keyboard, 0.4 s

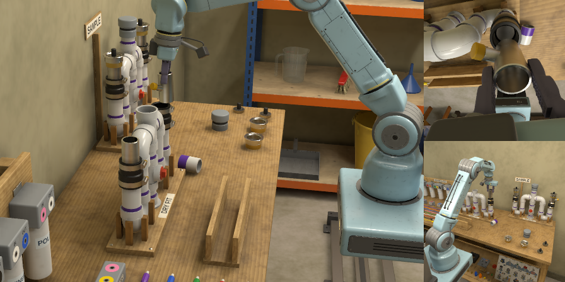R -101 607 1668, -9 99 -5, 6 6 100, 36. Base. Camera 903, 1 42 91, 100 -3 0

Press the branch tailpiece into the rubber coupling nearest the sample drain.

> a1 r5 e17 l3 x14
